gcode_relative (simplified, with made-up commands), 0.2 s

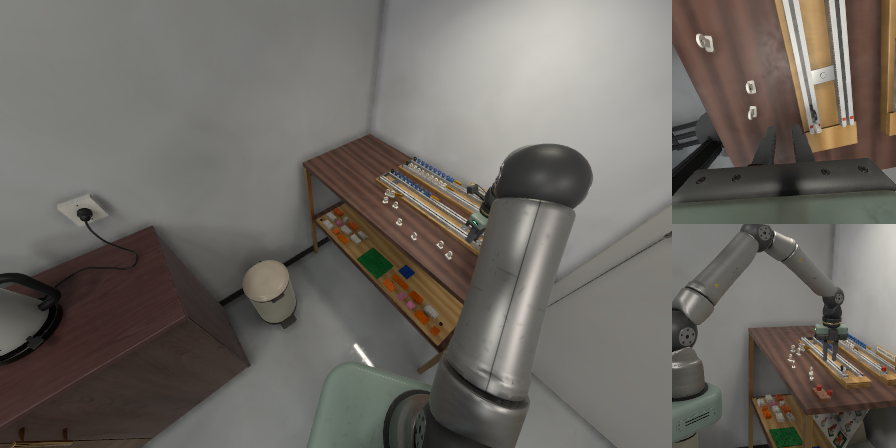R 604 -139 911, 0 0 -100, 69 -72 0, 22. Base. Camera 8 171 1545, 63 18 -75, 27 -96 0

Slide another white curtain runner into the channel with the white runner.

G91 G1 X-20.7 Y32.3 Z-17.7 A0.0 B-0.1 C-4.0 S22.0
